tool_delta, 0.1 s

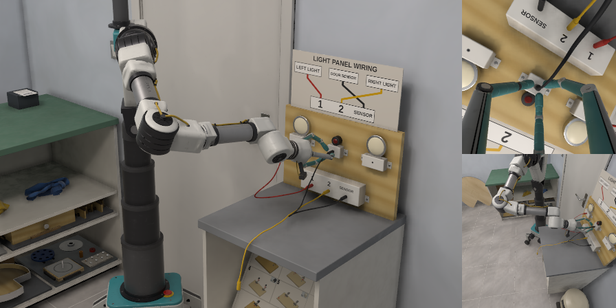R 318 737 1951, 66 32 68, -72 0 69, 18, tips 0 -17 198, 13 7 198, -13 8 198. Base. Camera 927, 0 35 94, 100 0 0

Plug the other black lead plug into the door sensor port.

R502499498500500500484t500509497i489494496m511493496 B500500500
